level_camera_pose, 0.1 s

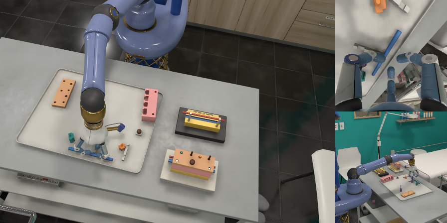R -170 960 444, -5 97 -23, -23 -23 -95, 28, tips 0 -22 133, 19 11 133, -19 11 133. Base. Camera 1805, 8 83 55, 100 -9 0
R457740361495597477477477405028t500500500i500500500m500500500 B500500500

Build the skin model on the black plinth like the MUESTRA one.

R458741361495597477477477405023t500503500i498499499m502498499
